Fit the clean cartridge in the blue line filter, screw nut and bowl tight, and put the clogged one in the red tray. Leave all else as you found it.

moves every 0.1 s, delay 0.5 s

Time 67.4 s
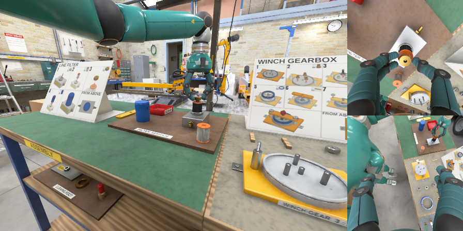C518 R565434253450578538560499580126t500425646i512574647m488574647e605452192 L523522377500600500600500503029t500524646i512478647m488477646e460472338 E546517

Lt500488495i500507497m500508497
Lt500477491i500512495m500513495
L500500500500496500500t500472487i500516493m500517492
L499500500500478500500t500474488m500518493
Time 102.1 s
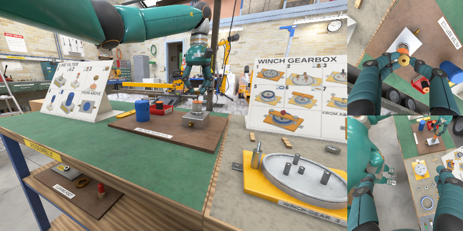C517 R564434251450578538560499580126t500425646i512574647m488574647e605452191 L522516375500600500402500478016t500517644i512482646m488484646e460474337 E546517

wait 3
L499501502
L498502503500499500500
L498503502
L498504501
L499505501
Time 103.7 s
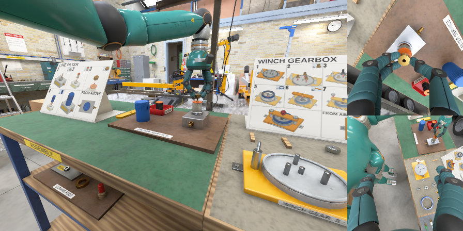C517 R564434251450578538560499580126t500425646i512574647m488574647e605452191 L522520377500600500403500477017t500517645i512482646m488484646e461475337 E546517

Lt500483492i500517493m500511495
Lt500480491i500518493m500513495
Lt500479490i500519492m500514494
L500501501500508500500m500513495
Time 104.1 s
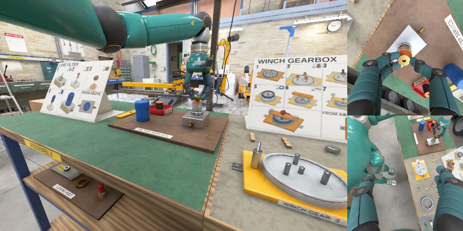C517 R564434251450578538560499580126t500425646i512574647m488574647e605452191 L522522376500600500403500477017t500517645i512482646m488484646e460477337 E546517

L500501501500530500500
L501501501500550500500
L501501501500559500500
L501501501500560500500
L502501500501560500500
L502501500501560500500
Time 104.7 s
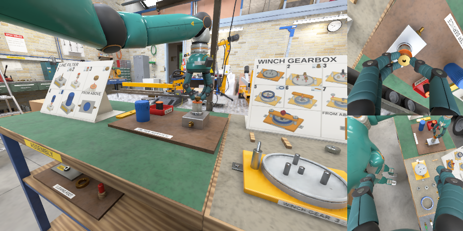C517 R565434253450578538560499580126t500425646i512574647m488574647e605452192 L523522378500600500402500482016t500517645i512483646m488485646e461476338 E546517

L502501500500561500500
L501501499500561500500
L501501499500561500500
L501501499500561500500
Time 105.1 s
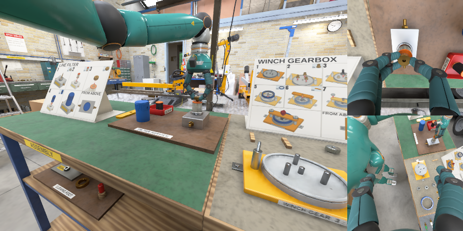C517 R564434251450578538560499580126t500425646i512574647m488574647e605452191 L523522377500600500412500548016t500517645i512482646m488485646e461475337 E546517

L501501498501560500500
L500501498501560499500
L500501498500561500500
L499501498500561500500
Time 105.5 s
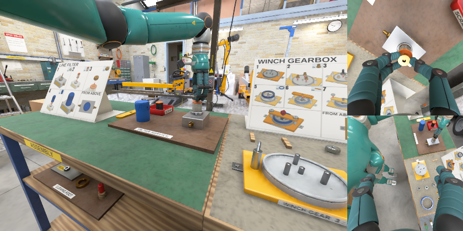C517 R565434251450578538560499580126t500425646i512574647m488574647e605452191 L523522377500600500493500600016t500517645i512483646m488485646e461474337 E546517

L499501499500561500500
L499501499500561500500
L498501499500560500500
L498501499500560499500
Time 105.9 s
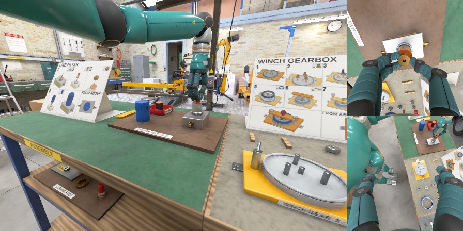C517 R564434251450578538560499580126t500425646i512574647m488574647e605452191 L524522376500600500573500568016t500517645i512483646m488485646e460473337 E546517

L498501500500560499500
L498501500501561500500
L498501501501561500500
L498501501500561500500
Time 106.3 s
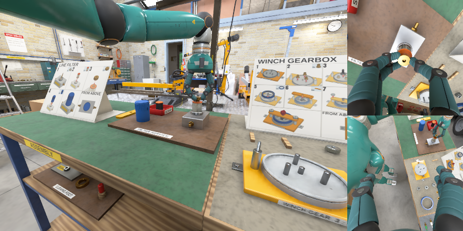C517 R564434251450578538560499580126t500425646i512574647m488574647e605452191 L523522376500600500599500485016t500517645i512483646m488485646e460472337 E546517

L498501502500560500500
L499501502500560500500
L499501502500560500500
L499501502500553500500t500486494i500513495m500508497
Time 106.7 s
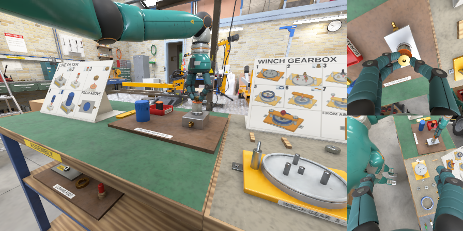C517 R564434251450578538560499580126t500425646i512574647m488574647e605452191 L523522376500600500551500414016t500517645i512483646m488485646e459472337 E546517

L500501501500531500500t500497499i500503499m500502499
L500501501t500501500i500499500m500499500
Lt500502500i500498500m500498500
L500501500500493500500t500503500i500497500m500497500
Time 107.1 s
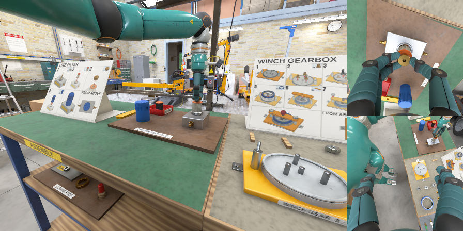C517 R564434251450578538560499580126t500425646i512574647m488574647e605452191 L522522376500600500465500406016t500517645i512483646m488485646e458471337 E546517

L500500500500470500500m500497500
L500499500500450500500t500502500i500498500
L501499500500441500500i500500499
L501500500500440500500i500501500
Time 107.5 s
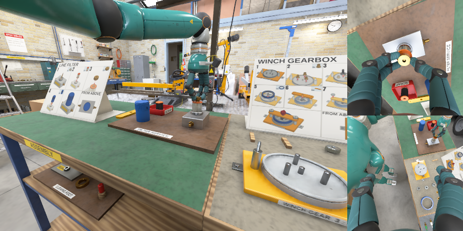C517 R564434251450578538560499580126t500425646i512574647m488574647e605452191 L522522376500600500425500434019t500518645i512481646m488484646e459471337 E546517

L500500500500439500500i500501500
L500500500499439500500
L500500500499439500500e502505500
L500501500500440500500
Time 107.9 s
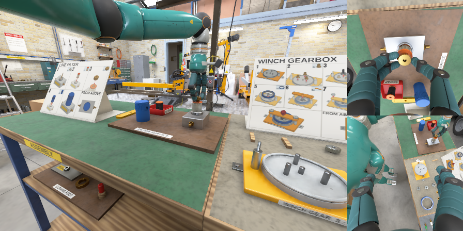C517 R564434251450578538560499580126t500425646i512574647m488574647e605452191 L522522376500600500456500410024t500521645i512478646m488481646e458471337 E546517

L500501500500440500500
L501499501500439500500t500498499
L500500501499439500500
L500500500499440500500
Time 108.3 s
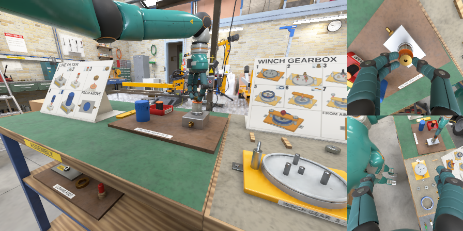C517 R564434251450578538560499580126t500425646i512574647m488574647e605452191 L522522376500600500542500409026t500522645i512479646m488481646e459471337 E546517

L500500500499440500500t500498499
L500500500500439501500
L500500500500439501500
L500500500500440500500
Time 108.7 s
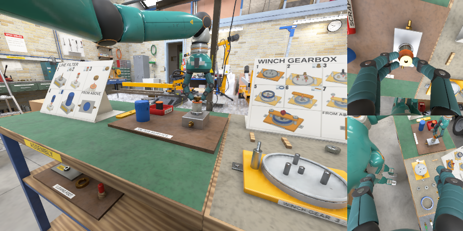C517 R564434251450578538560499580126t500425646i512574647m488574647e605452191 L522522376500600500597500476026t500523645i512479646m488481646e459473337 E546517

L500500500500440500500
L500500500499439500500
L500500499499439500500t500499500
L500500500500440500500
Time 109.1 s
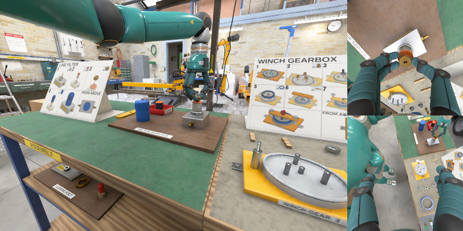C517 R564434251450578538560499580126t500425646i512574647m488574647e605452191 L523522376500600500586500551025t500522645i512479646m488481646e459473337 E546517

L500500500500440500500t500500501
L500500500500440500500
L501500500500439500500t500501500
L501500500499439500500e502506499
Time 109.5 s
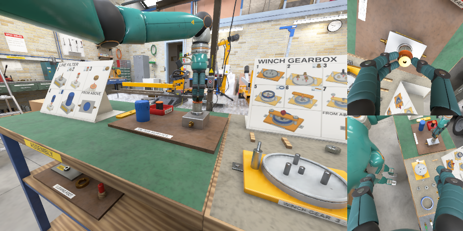C517 R564434251450578538560499580126t500425646i512574647m488574647e605452191 L523522376500600500503500600024t500521644i512479646m488481646e460474337 E546517

L500500499499440500500t500501500i500499500m500498500
L500500499500447500500t500495501i500505501m500503501
L500499500500469500500t500491501i500509501
L500500500500489500500t500501500i500504500
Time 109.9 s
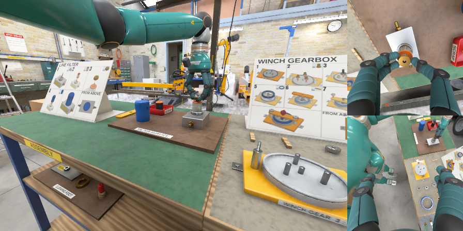C517 R564434251450578538560499580126t500425646i512574647m488574647e605452191 L523522376500600500424500565024t500521645i512479646m488480646e460474337 E546517

Lm500505500
Lt500491497i500506497m500505498
Lt500480493i500512496m500510496
Lt500476491i500515495m500513495
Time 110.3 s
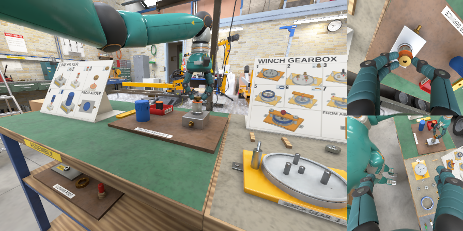C517 R564434252450578538560499580126t500425646i512574647m488574647e605452191 L523522376500600500401500486025t500521645i512479646m488480646e460476337 E546517

L500500500500507500500m500513495
L501500500500528500500t500477489i500517493m500515493
L501500500500547500500t500476489i500519493m500517493
L501500500500555500500
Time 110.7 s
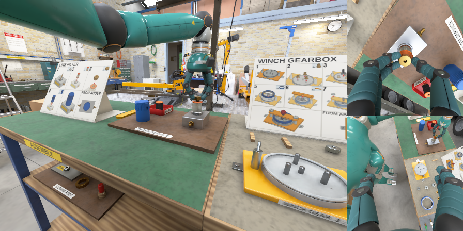C517 R564434251450578538560499580126t500425646i512574647m488574647e605452191 L523522376500600500403500476022t500522645i512483647m488483647e461476337 E546517

L501500500500556500500
L501500499500556500500
L501500499500557500500
L500500499500557500500
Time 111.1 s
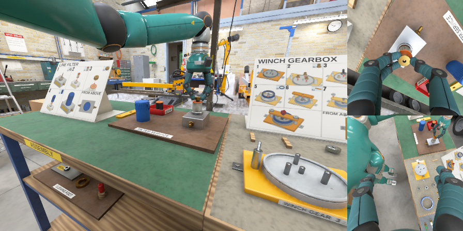C517 R564434251450578538560499580126t500425646i512574647m488574647e605452191 L523522376500600500400500493017t500518645i512484647m488484646e460476337 E546517

L500500499500557500500
L500500499501556500500
L500500499500556500500
L499500499500556500500
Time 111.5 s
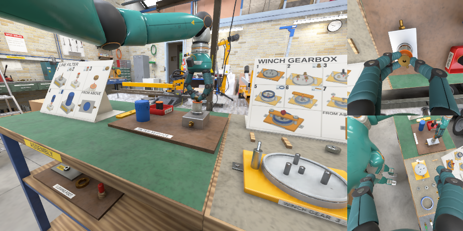C517 R564434251450578538560499580126t500425646i512574647m488574647e605452191 L523522376500600500427500568016t500518645i512484647m488484646e460475337 E546517

L499501499500557500500
L499500499500557500500
L499500499500556500500
L499500500501556500500
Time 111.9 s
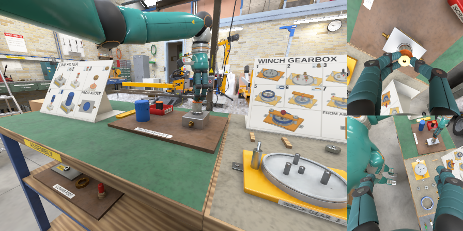C517 R564434251450578538560499580126t500425646i512574647m488574647e605452191 L523522376500600500491500600016t500518645i512484647m488484646e460474337 E546517

L498500500501556500500
L498500500500556500500
L499500501500556500500
L499501501500556500500
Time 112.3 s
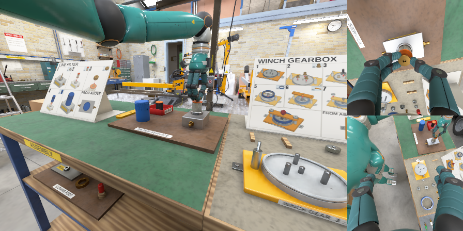C517 R564434251450578538560499580126t500425646i512574647m488574647e605452191 L523522376500600500575500566016t500518645i512484647m488484646e460473337 E546517

L499500501500556500500
L499500501500556500500
L499500501500556500500
L499500501501557499500
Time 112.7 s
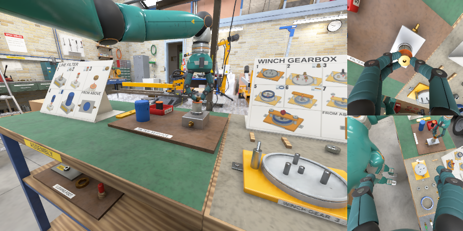C517 R565434251450578538560499580126t500425646i512574647m488574647e605452191 L523522376500600500599500490016t500518645i512484647m488484646e460472337 E546517

L500500501501556499500
L500500502500556500500
L500500502500556500500
L500500501501557500500
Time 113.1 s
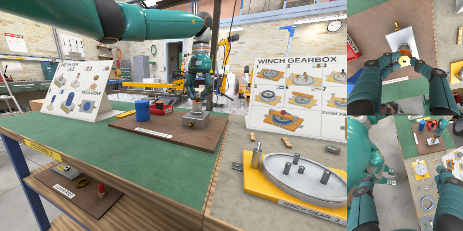C517 R564434251450578538560499580126t500425646i512574647m488574647e605452191 L523522376500600500560500420016t500518645i512484647m488484646e460471337 E546517

L501500501501550500500t500484493i500512495m500510496
L501500501500528500500t500496499i500503499m500503499
L501500501500509500500t500501500i500499500m500499500
Lt500502500i500498500m500498500
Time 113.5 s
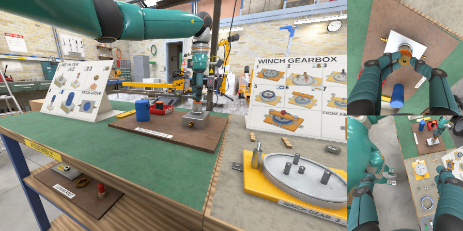C517 R564434251450578538560499580126t500425646i512574647m488574647e605452191 L523522376500600500481500402016t500518645i512484647m488484646e459471337 E546517

L500501500500493500500t500503500i500496500m500496500
L500501500500470500500t500503499i500494500m500495500
L500500500500450500500t500503499
L500499500499441500500i500497500
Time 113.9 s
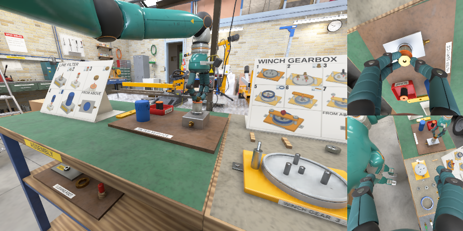C517 R564434251450578538560499580126t500425646i512574647m488574647e605452191 L523522376500600500425500434017t500518646i512484647m488484646e459471337 E546517

L500500500499440500500t500501500
L500500500500440500500
L500500500500439500500
L500500500500439500500e501505500
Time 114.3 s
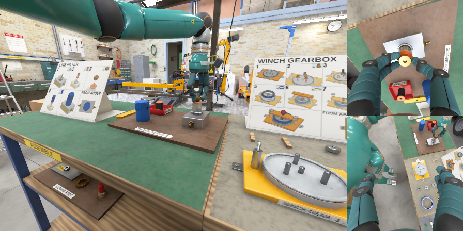C517 R564434252450578538560499580126t500425646i512574647m488574647e605452191 L523522376500600500437500422025t500522646i512480647m488480646e459471337 E546517

L500501500499439500500
L500501500499440500500
L500500500500440500500
L500499500500440500500
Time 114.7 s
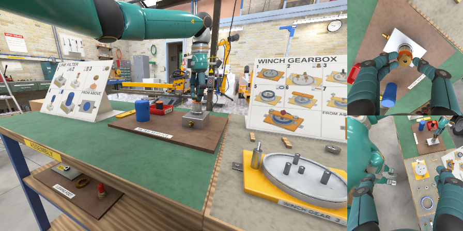C517 R564434251450578538560499580126t500425646i512574647m488574647e605452191 L523522376500600500519500402030t500524645i512477647m488478646e459471337 E546517

L500500500500440500500
L500500500499439500500
L500500500499439500500
L500500500499439500500
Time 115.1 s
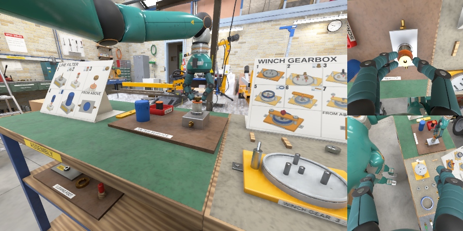C517 R564434251450578538560499580126t500425646i512574647m488574647e605452191 L523522376500600500589500454030t500524645i512477647m488478646e460473337 E546517

L500500500500440501500
L500500500500440501500
L500500500500440500500
L499500500499439500500
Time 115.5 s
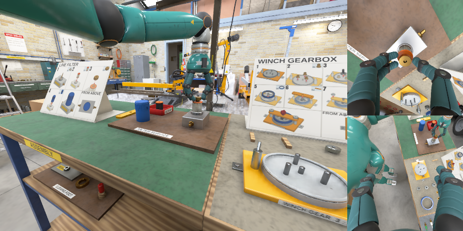C517 R564434251450578538560499580126t500425646i512574647m488574647e605452191 L523522376500600500592500540030t500524645i512477647m488478646e460473337 E546517

L499500500499439500500
L500500500500440500500
L501500500500440500500
L500500500500439500500
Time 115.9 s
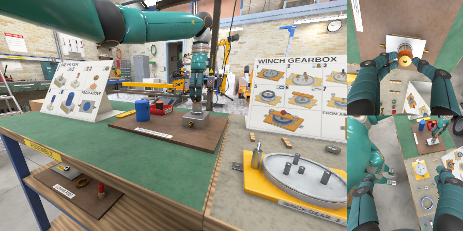C517 R564434251450578538560499580126t500425646i512574647m488574647e605452191 L523522376500600500526500596030t500524645i512477647m488478646e460473337 E546517

L500500500500439500500e502506499
L500500500499440500500
L500500500499447500500t500495500i500506500m500505500
L500501500500469500500t500493500i500505500m500504500
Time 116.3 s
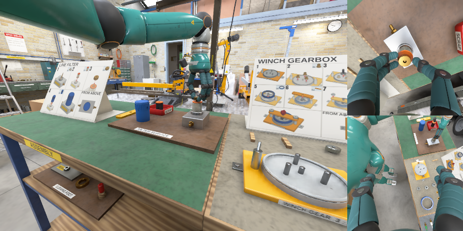C517 R564434251450578538560499580126t500425646i512574647m488574647e605452191 L523522376500600500441500581030t500524645i512477647m488478646e460474337 E546517

L500500500500489500500t500493498i500506498m500505499
Lt500501500i500505500m500503500
Li500501500m500504500
Lt500494498i500504499m500503499
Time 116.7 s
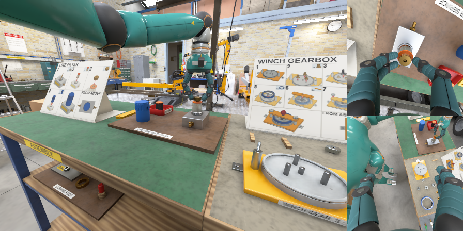C518 R564434253450578538560499580126t500425646i512574647m488574647e605452192 L523522378500600500400500505030t500524645i512477647m488478646e461476338 E546517

Lt500484494i500510496m500509497
L500500500500508500500t500479492i500514494m500513495
L500500500500530500500t500484494i500511496m500510496
L501500500501550500500i500512496m500511496
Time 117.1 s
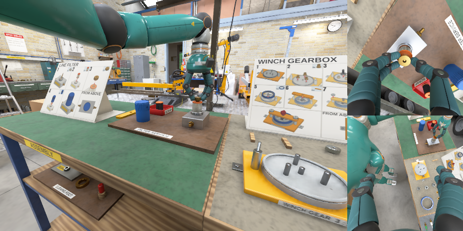C518 R565434253450578538560499580126t500425646i512574647m488574647e605452192 L523522378500600500403500477021t500520645i512482646m488482646e461477338 E546517

L501500500501559500500
L500500499500560500500t500483493i500513495m500512495
L500500499500560500500t500481492i500515494m500514494
L500500499500561500500t500479490i500517493m500516493
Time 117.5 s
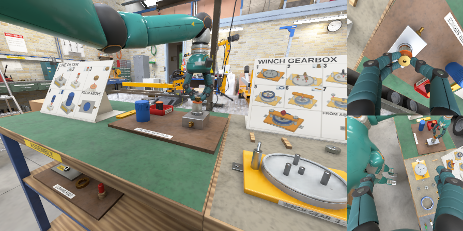C518 R564434253450578538560499580126t500425646i512574647m488574647e605452192 L523522378500600500401500487017t500518645i512484646m488484646e461477338 E546517

L500500499500561500500
L500500499500560500500m500515494
L500500499501560500500
L500500499501561500500
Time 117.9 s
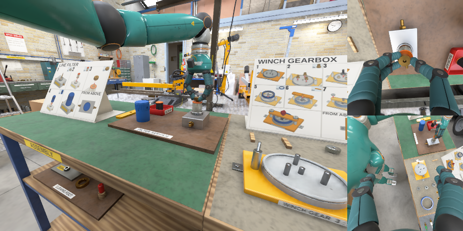C518 R565434253450578538560499580126t500425646i512574647m488574647e605452192 L523522378500600500425500566017t500518645i512484646m488484646e460475338 E546517

L499500499500561500500
L499500500500560500500
L499500500500560500500
L499500500501560500500
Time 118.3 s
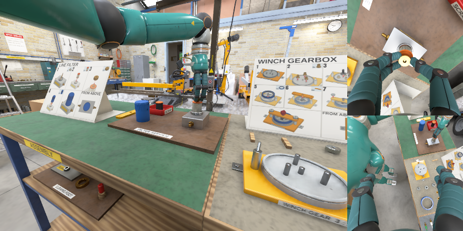C518 R565434253450578538560499580126t500425646i512574647m488574647e605452192 L523522378500600500504500600017t500518644i512484646m488485645e460474338 E546517

L499500500501561500500
L499500500501561500500
L499500501500560500500
L500500501500560500500
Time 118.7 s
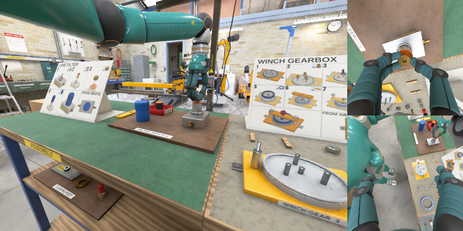C518 R565434253450578538560499580126t500425646i512574647m488574647e605452192 L523523377500600500580500559016t500518644i512484646m488485645e460473338 E546517

L500500501500560500500
L500500501501561500500
L500500501501561499500
L500500501500560499500
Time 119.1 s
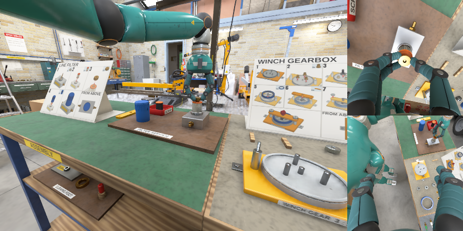C518 R565434253450578538560499580126t500425646i512574647m488574647e605452192 L523523377500600500597500474016t500518644i512484646m488485645e460472338 E546517

L500500501500560500500
L500500501500561500500
L501500500500561500500
L501500500501553500500t500486494i500511496m500510496
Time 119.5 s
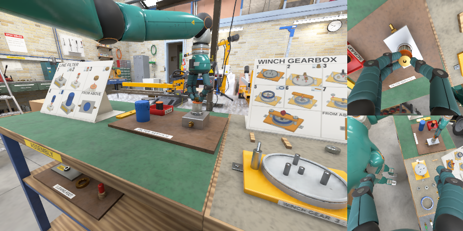C517 R565434253450578538560499580126t500425646i512574647m488574647e605452192 L523523377500600500541500409016t500518644i512484646m488485645e460472338 E546517

L501499500500531500500t500497499i500503499m500502499
Lt500501500i500499500m500499500
L501500500500501500500t500502500i500498500m500498500
L500500500500493500500t500502500i500497500m500497500
